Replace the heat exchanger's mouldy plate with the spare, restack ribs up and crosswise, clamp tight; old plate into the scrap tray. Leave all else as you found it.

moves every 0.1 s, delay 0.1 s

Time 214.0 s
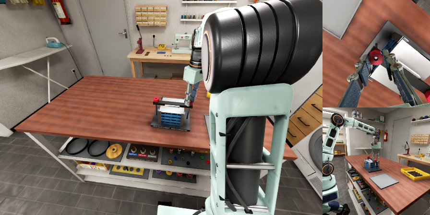C540 R535594369501600500426500432030e523511283 E506540

R501500500500501500510
R501500500500500500507
hold
hold
R500500499500497500500
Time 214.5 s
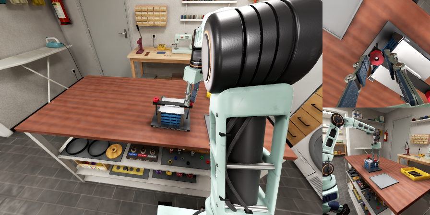C540 R535594369501600500427500432038e523511283 E506540

R501500498499484500500
R502499498499475500481
R502499499500482500500
hold
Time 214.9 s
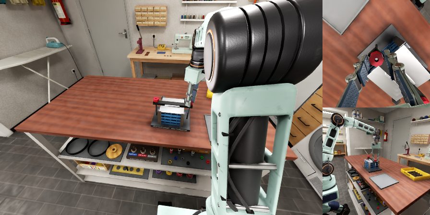C540 R536594369501600499442500418032e524511283 E506540

hold
R501501500500502500500
R501503500500509500500
R501505500500515500500
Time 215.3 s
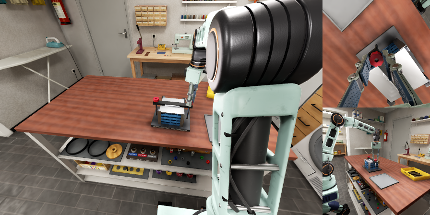C540 R536594369500600499446500416029e524511283 E506540

R501505500500518500500
R501505500500519500500
R501505500500519500500
R501505500500518500500
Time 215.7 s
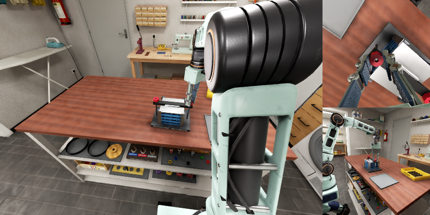C540 R536594369500600499426500433029e523511283 E506540

R501505501500514500500
hold
hold
R500501501500500500500
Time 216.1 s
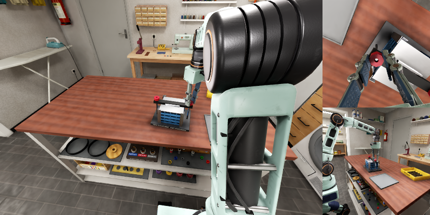C540 R536594369500600500418500443029e523511283 E506540

hold
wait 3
R500500500
hold
hold
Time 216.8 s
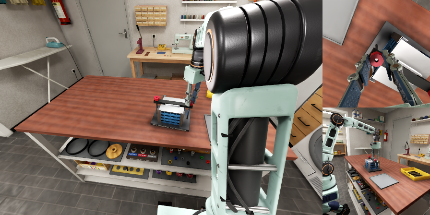C540 R536594368500600500418500443029e523511283 E506540

hold
R500500500500500500520
hold
hold
hold
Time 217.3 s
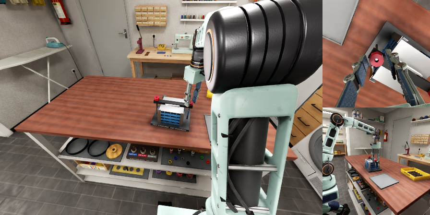C540 R536594368500600500418500443048e523511282 E506540

R500498500500501500500
R500492500499502501500
R500484499499503501503
R498475496500504500500
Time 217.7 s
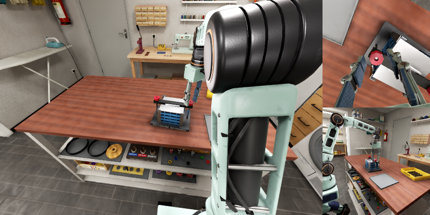C540 R536591368500600499417499444050e523511283 E506540

R494471490500506500516
R487477479500512500500
R482484471500518500523
R478486464500522500500
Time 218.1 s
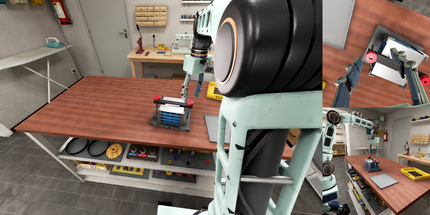C540 R531580360500600500408500460071e525507273 E506540

R477488462499523500523
R478489464499522500500
R480490469499520501513
R485493477499515501500
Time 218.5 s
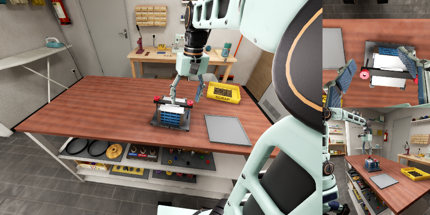C540 R523575346500600500401500489096e531504260 E506540

R491496485499510500500
R495498493
hold
hold
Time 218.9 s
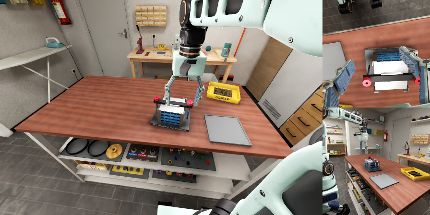C540 R519574341500600500400500501100e535504254 E506540

hold
hold
hold
hold
